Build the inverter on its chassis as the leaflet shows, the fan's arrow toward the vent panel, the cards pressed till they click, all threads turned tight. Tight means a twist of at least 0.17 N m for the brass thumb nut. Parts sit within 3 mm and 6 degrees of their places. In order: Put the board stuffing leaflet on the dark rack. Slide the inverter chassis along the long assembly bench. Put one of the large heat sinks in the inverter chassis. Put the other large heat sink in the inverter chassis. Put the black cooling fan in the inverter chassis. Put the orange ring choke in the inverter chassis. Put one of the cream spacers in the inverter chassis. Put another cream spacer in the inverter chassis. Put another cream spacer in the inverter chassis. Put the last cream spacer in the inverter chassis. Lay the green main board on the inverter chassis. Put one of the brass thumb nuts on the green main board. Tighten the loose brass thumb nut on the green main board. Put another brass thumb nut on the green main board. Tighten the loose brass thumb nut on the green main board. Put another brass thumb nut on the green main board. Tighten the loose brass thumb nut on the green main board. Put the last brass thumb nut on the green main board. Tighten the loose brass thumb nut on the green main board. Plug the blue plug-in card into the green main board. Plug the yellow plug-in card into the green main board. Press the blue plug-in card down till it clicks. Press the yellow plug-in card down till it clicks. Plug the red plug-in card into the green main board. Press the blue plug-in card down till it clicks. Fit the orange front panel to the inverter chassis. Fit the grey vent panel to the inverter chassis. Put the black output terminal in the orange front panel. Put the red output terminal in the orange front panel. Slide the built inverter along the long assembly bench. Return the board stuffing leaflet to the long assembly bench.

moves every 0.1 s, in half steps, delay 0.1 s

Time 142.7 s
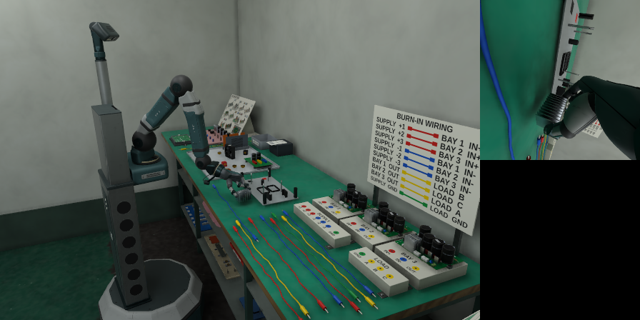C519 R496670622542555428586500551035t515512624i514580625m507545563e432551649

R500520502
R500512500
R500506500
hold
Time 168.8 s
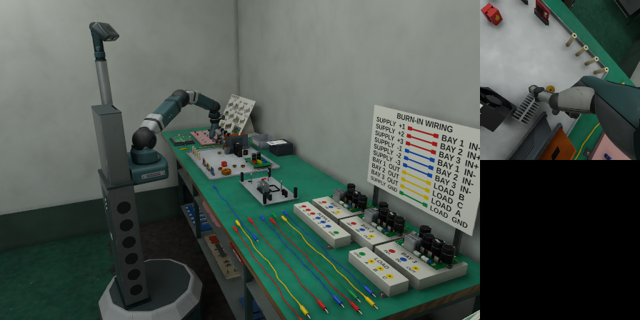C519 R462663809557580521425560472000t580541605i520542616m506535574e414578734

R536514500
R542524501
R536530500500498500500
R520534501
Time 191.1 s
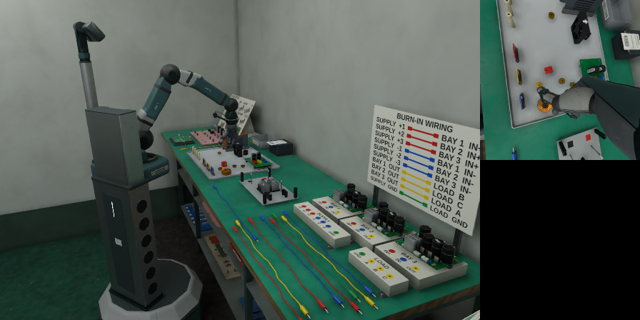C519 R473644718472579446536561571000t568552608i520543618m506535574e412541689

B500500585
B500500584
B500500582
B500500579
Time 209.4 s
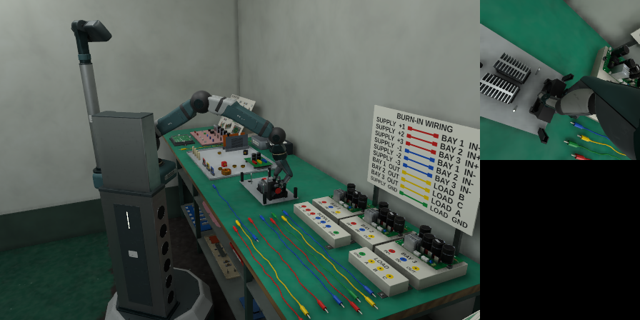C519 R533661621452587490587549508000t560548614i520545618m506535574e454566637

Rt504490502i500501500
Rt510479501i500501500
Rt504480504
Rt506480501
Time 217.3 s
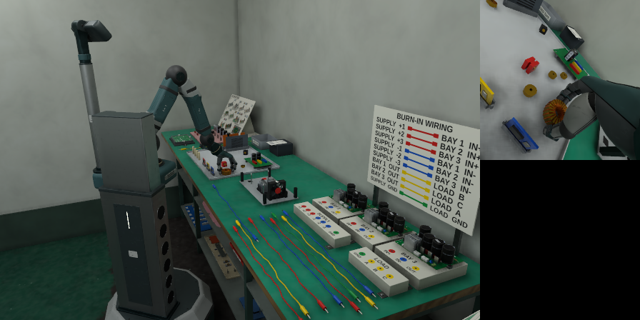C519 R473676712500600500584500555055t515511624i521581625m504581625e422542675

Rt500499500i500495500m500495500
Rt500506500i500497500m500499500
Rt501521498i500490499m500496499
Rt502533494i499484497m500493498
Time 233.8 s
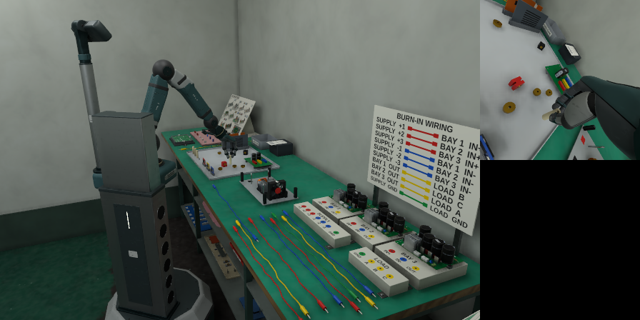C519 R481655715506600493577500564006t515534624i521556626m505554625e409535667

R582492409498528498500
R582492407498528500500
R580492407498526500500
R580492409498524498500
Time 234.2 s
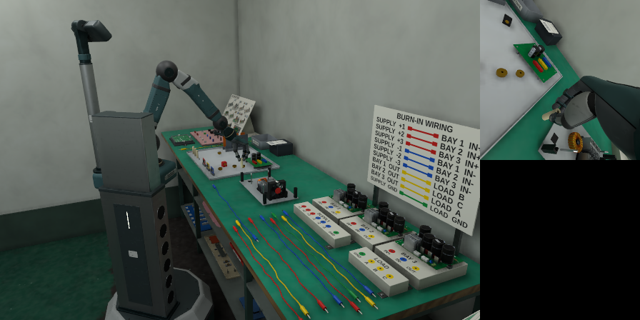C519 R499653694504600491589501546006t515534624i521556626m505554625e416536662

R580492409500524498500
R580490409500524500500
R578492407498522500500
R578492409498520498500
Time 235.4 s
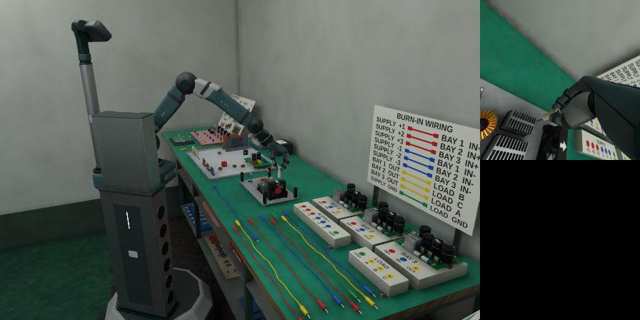C519 R541648647500600490600500509006t515534624i521556626m505554625e437547649

Rt501505499i500496499
R500498496500500498500
hold
R500500500
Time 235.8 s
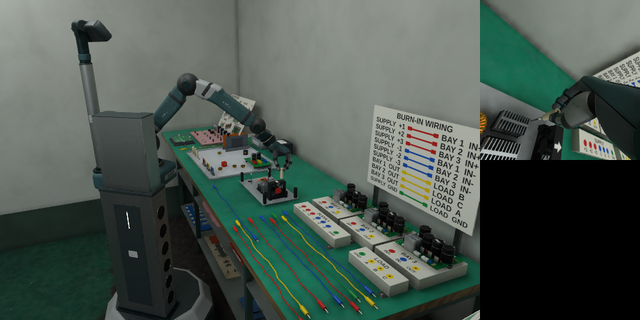C519 R542648644501599490600500507006t515534625i522556626m505554625e439548648

hold
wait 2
R498504502
R498510504
hold
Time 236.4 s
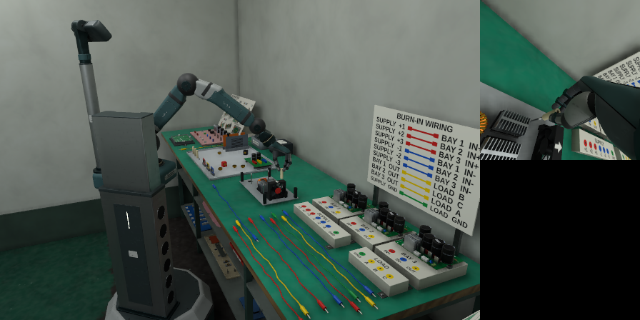C519 R542649645501600490600500507006t515534625i522556626m505554625e439549648

R500504502
R500504500
R500510500
R500512500
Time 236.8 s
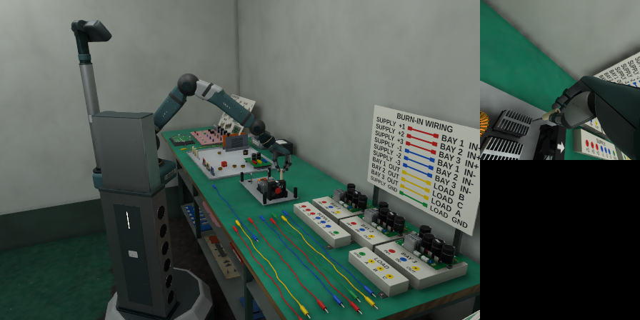C519 R542650645501600490600500508006t515534625i522556626m505554625e440549648

R500510500
hold
R500502500
hold
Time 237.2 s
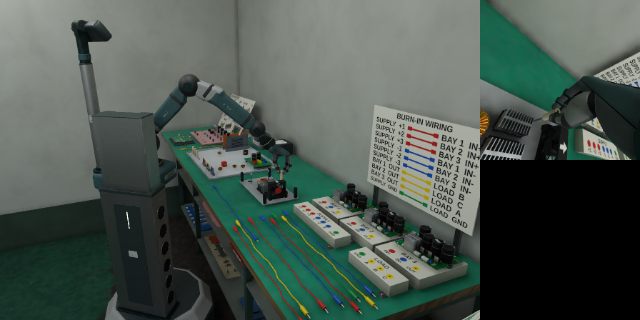C519 R542652645501600490600500508006t515534625i522556626m505554625e440550648

hold
R500516500
R500532498
R500542498
R498544498
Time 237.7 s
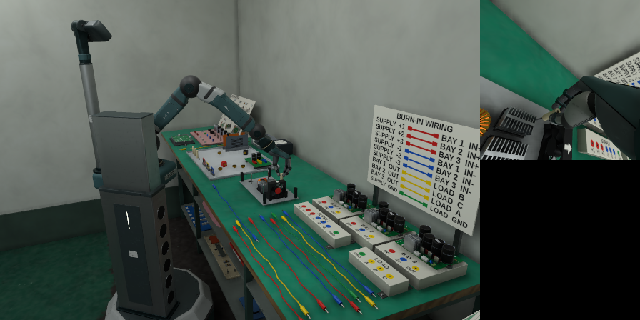C519 R542656645501600490600500507006t515534625i522556626m505554625e442551648

R498542500
R498538500
R500528500
R500520500
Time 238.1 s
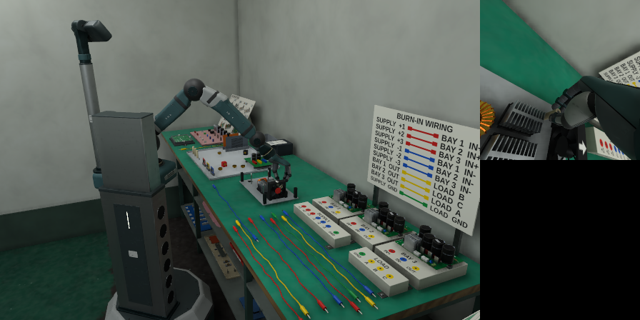C519 R542665645501600490600500507006t515534625i522556626m505554625e446555648

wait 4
Rt500502499i500498499m500499500
Rt500501500i500500501m500499500
Rt500498500i500502500m500502500
Rt500496500i500504500m500505500
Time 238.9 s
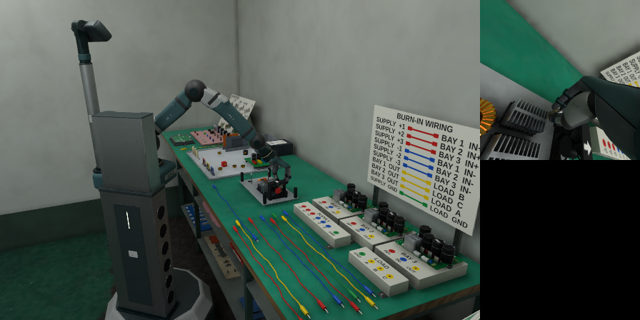C519 R542666645501599490600500507007t515533625i522557626m504554626e447556648

Rt500494500i500507499m500509500
Rt500496500
R500500500t500500499m500504500
Rt500502500i499501500
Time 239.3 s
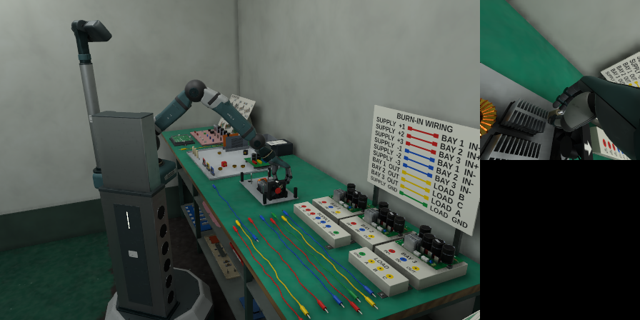C519 R542666645501599490600500507019t515528625i522563626m504563626e447556648

Rt500502500
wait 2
R500490500t500497500i500503500m500503500
R498476502
R491462507500498500500
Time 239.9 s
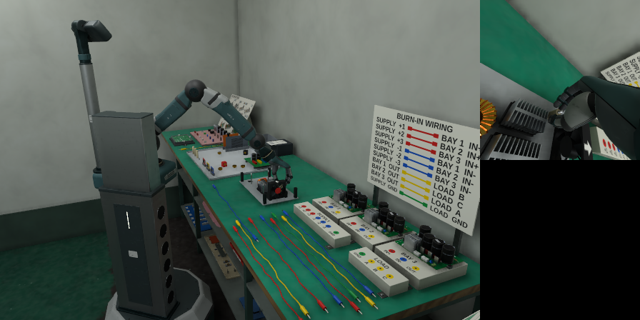C519 R542666645501600490600500507018t515530625i521563626m504563625e447555648

R483454521500496500500
R463458546500492500500
R441468568500488500500
R428480583500484500500
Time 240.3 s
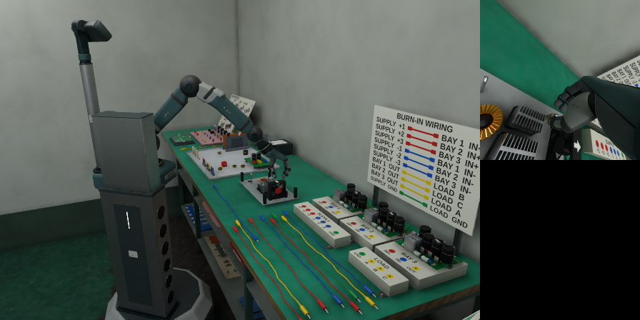C519 R536657651501599490599500512023t515528625i521566626m504566626e437547651

R424492589500482502500
R424500589500480502500
R424502591500480502500
R424500593500480500500
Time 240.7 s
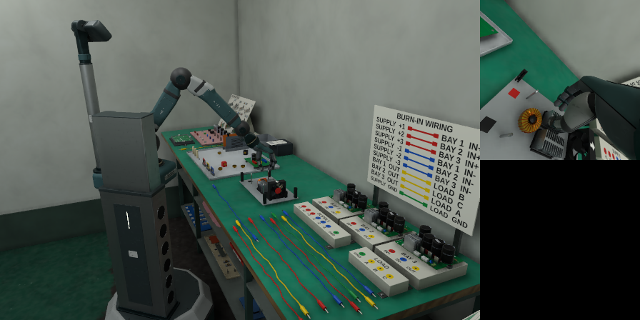C519 R521655669503599490597500525023t515527625i521566626m504566626e428541657

R424500593500478500500
R422500593500476502500
R422500595500476502500
R424500595502476502500
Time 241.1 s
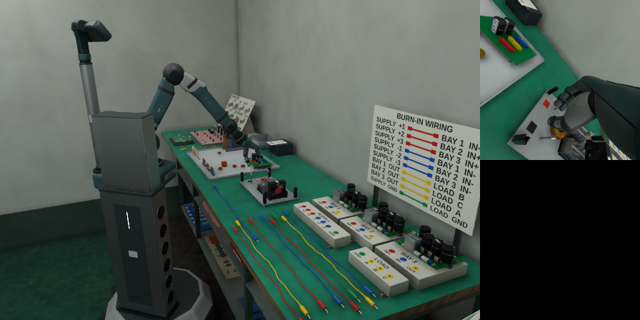C519 R505655688504599490591500541023t515527625i521566626m504566626e419537662

R424500595502474500500
R422502595500472500500
R422502595500472502500
R422500595500472502500
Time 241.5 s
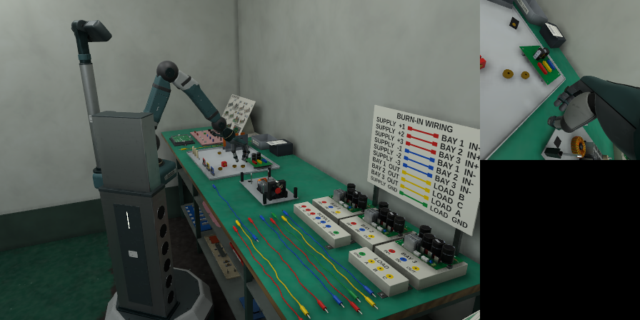C519 R491655704506599491583500555023t515527625i521566626m504566626e414536665

R422500595502472500500
R420500595502472500500
R419500597500470502500
R419500597500470502500
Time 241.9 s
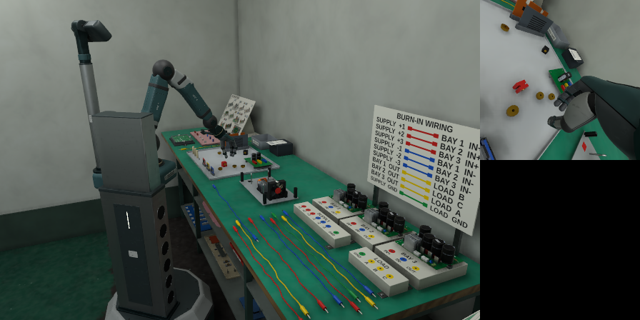C519 R475655722508599493570500571023t515527625i521566626m504566626e409535669

R419500597502470500500
R420500595502472500500
R420502595502472502500
R420502595500472502500
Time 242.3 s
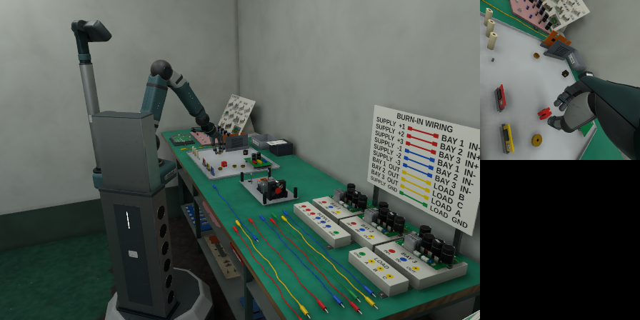C519 R460655741509599494554500584023t515527625i521566626m504566626e405535674

R418500595500472500500
R418500595502474500500
R418500595502476500500
R420504593500476502500
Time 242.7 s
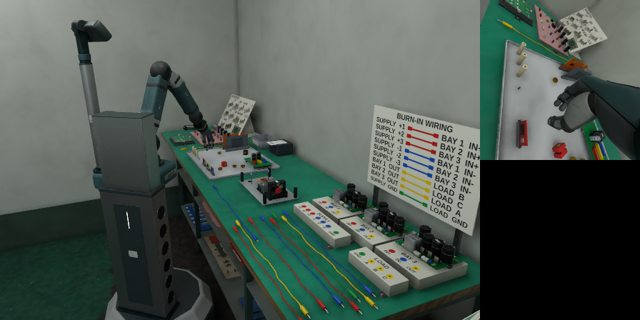C519 R444655760510599496536500593023t515527625i521566626m504566626e403537682

R422508589500478502500
R431516578502482500500
R444522562502486500500
R461522544502490500500
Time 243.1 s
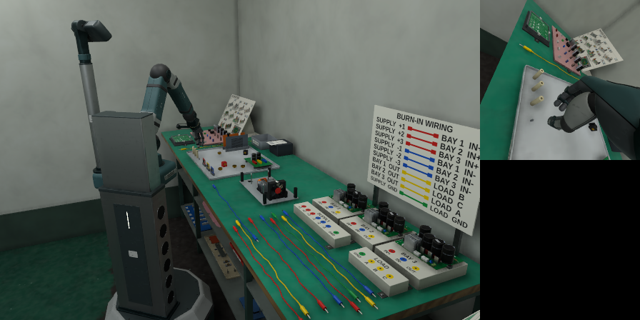C519 R429657777510599497521501598023t515527625i521566626m504566626e400541691

R476516528500494500500
R487510513
hold
hold
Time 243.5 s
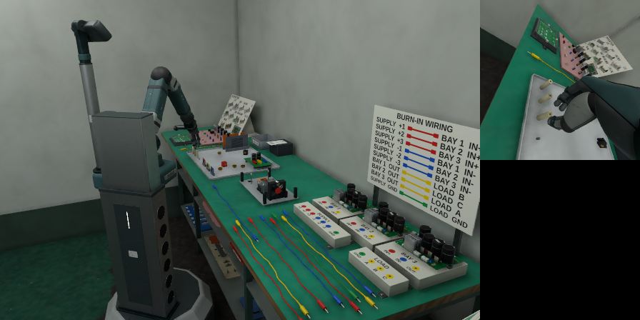C519 R423660784510599498516501599023t515527625i521566626m504566626e399544697

R498500500
hold
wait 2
R504518502502500500500
R506534502
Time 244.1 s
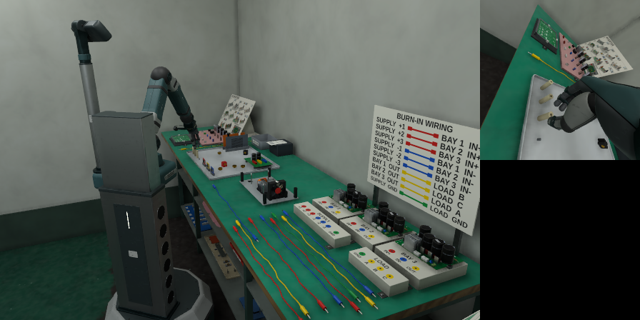C519 R423660784510600498516501599023t515527625i521566626m504566626e399544697

R506538502
R502528500
R500514500500500500500
R500504500
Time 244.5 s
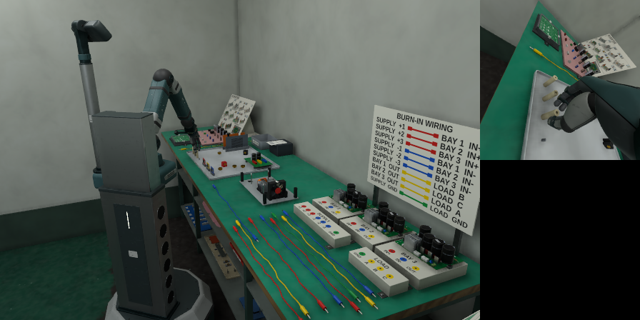C519 R424667784510599498516500599023t515527625i521566626m504566626e401548701

hold
hold
Rt500507500i500494500m500495500
hold
Ri500494500m500494500
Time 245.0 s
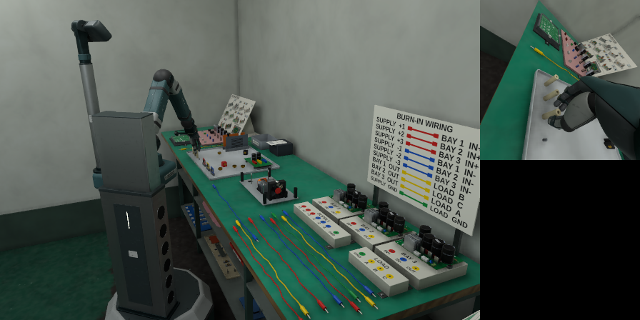C519 R424668784510599498516500599018t515530625i521564626m504564626e401548701

Rt500506500i500494500m500494500
Rt500505500i500494500m500494500
Rt500503500i500493500m500494500
Rt500503499i500497499m500499499
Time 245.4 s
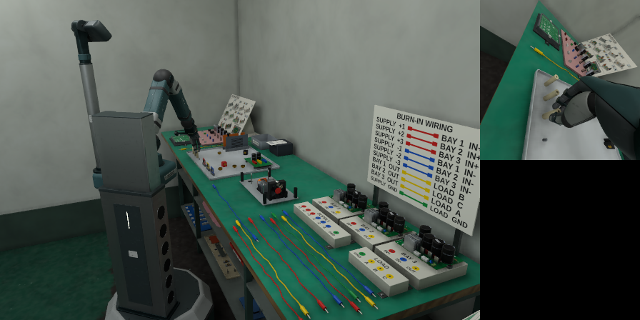C519 R424668784510599499516500599007t515535625i521558626m504557626e401548701

Rt501508497i500496498m500499498
Rt501510497
Rt501510497i500495498m500497499
Rt500508498m500496499
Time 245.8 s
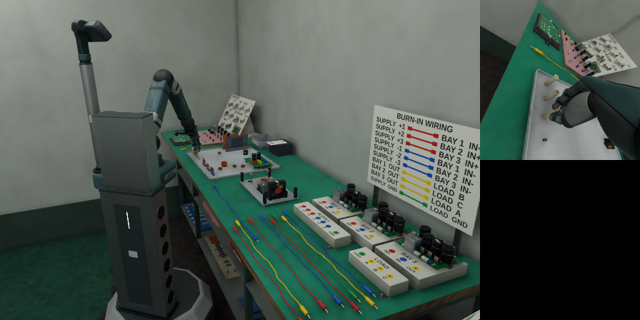C519 R424668784510599498516500599005t515537624i522557626m504558625e401548701

Ri499494498
hold
hold
R500492500t500507498m500497499
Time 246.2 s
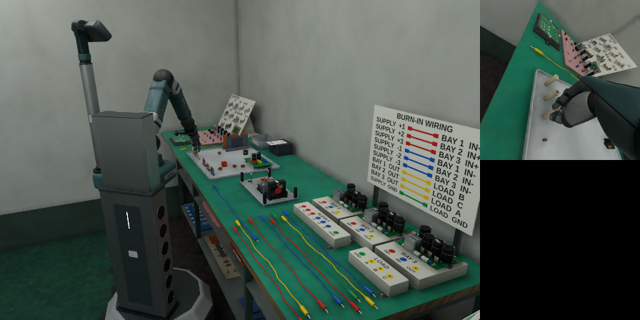C519 R424668784510599498516500599005t515537625i521557626m504557626e401548701

R500482500
R500474500
R502470498
R509462487500504500500
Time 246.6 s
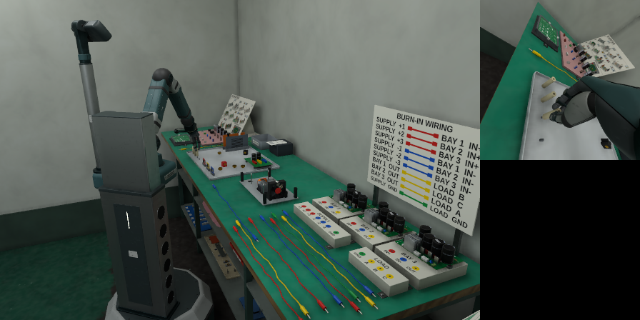C519 R424664784510599499516500599005t515537625i521557626m504557626e400546700

R520456469500506500500
R536454444500512500500
R549458425500516500500
R558472412500518500500
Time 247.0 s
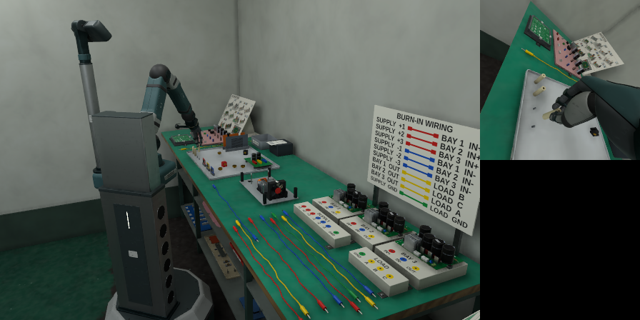C519 R429655776510600498522499597005t515537625i521557626m504557626e400541691

R562486408498520500500
R564494406498522500500
R566496406500524500500
R566498406500524500500
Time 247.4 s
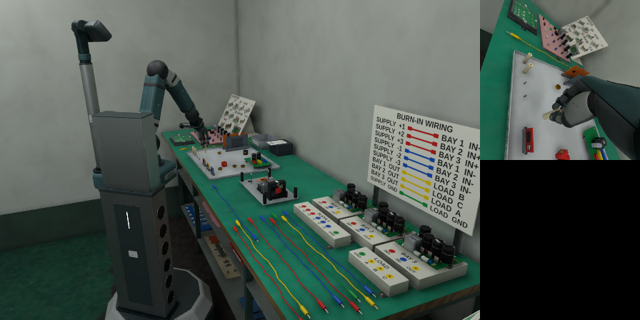C519 R443651755509600497539499592005t515537625i521557626m504557626e400535676

R566498406498526500500
R566498406498526500500
R566498404498526500500
R566498404498528500500
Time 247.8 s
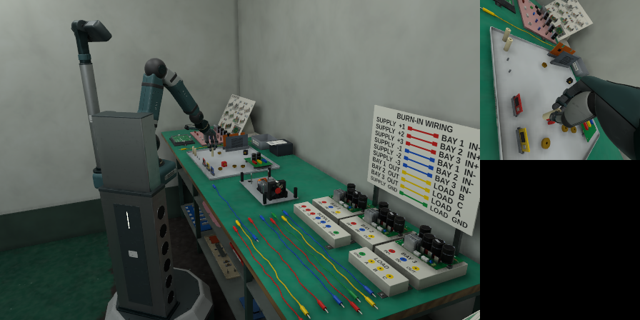C519 R453651738508600495553500585005t515537625i521557626m504557626e400533670

R567498402500530500500
R567498402498530498500
R567498402498530498500
R567498402498530500500
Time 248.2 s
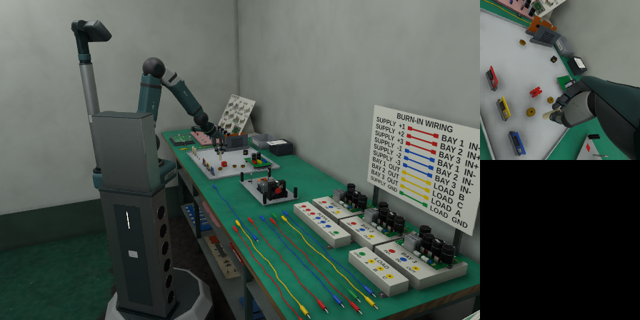C519 R468651716507600494572499570005t515537625i521557626m504557626e400532662

R567498402498530500500
R567498402498530498500
R567498400498530498500
R567498400498530500500
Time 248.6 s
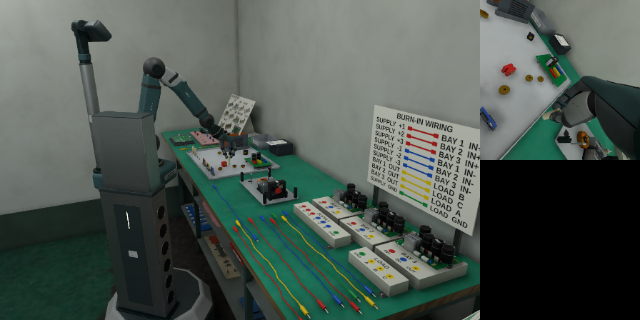C519 R479650700505600492584500555005t515537625i521557626m504557626e401532659

R567498400498530500500
R567498400498528500500
R565498400498528500500
R565496400498526498500
